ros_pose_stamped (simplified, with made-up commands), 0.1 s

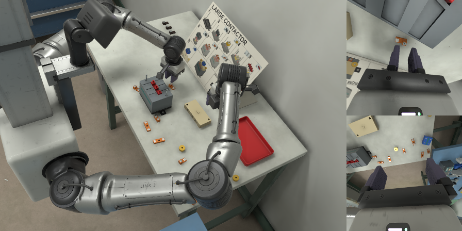R 547 -168 303, 0 0 -100, 0 -100 0, 94. L 583 219 66, 1 0 -100, -35 94 0, 23. Base. Camera 40 -660 1188, 33 49 -81, 89 -45 9
right_pose: {position: {x: 0.5471, y: -0.1677, z: 0.3030}, orientation: {x: 1.000, y: 0.000, z: 0.000, w: 0.000}}
right_gripper: {position: 0.0940}
left_pose: {position: {x: 0.5833, y: 0.2194, z: 0.0664}, orientation: {x: -0.176, y: 0.984, z: -0.001, w: 0.004}}
left_gripper: {position: 0.0233}
base: {forward: 0.0000, left: 0.0000, turn_left: 0.000}

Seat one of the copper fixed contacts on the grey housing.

right_pose: {position: {x: 0.5470, y: -0.1677, z: 0.3029}, orientation: {x: 1.000, y: 0.000, z: 0.000, w: 0.000}}
left_pose: {position: {x: 0.5874, y: 0.2208, z: 0.0442}, orientation: {x: -0.145, y: 0.989, z: 0.001, w: 0.001}}
base: {forward: -0.0001, left: 0.0000, turn_left: 0.000}
